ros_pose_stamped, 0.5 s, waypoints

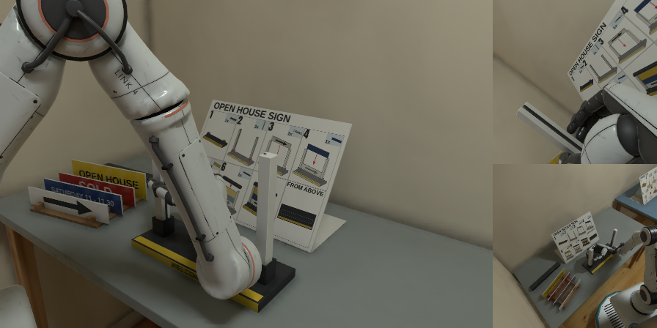R 475 190 151, -38 93 4, 92 37 8, 34, tips 23 38 178, 30 94 179, 7 93 178, -18 97 172, -39 107 155. Base. Camera 161 -524 467, 56 76 -34, 81 -59 2
pose: {position: {x: 0.4750, y: 0.1901, z: 0.1509}, orientation: {x: -0.362, y: -0.590, z: -0.428, w: 0.581}}
gripper: {position: 0.0341}
thumb: {thumb_x: 0.0231, thumb_y: 0.0382, thumb_z: 0.1775}
index: {index_x: 0.0304, index_y: 0.0944, index_z: 0.1788}
middle: {middle_x: 0.0065, middle_y: 0.0928, middle_z: 0.1775}
ring: {ring_x: -0.0178, ring_y: 0.0969, ring_z: 0.1723}
little: {little_x: -0.0393, little_y: 0.1072, little_z: 0.1551}
base: {forward: 0.0000, left: 0.0000, turn_left: 0.000}

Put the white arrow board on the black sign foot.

pose: {position: {x: 0.4798, y: 0.1725, z: 0.1564}, orientation: {x: -0.362, y: -0.590, z: -0.428, w: 0.581}}
gripper: {position: 0.0315}
thumb: {thumb_x: 0.0217, thumb_y: 0.0401, thumb_z: 0.1767}
index: {index_x: 0.0299, index_y: 0.0928, index_z: 0.1779}
middle: {middle_x: 0.0066, middle_y: 0.0931, middle_z: 0.1774}
ring: {ring_x: -0.0178, ring_y: 0.0936, ring_z: 0.1723}
little: {little_x: -0.0394, little_y: 0.1004, little_z: 0.1550}
base: {forward: -0.0001, left: 0.0000, turn_left: 0.000}
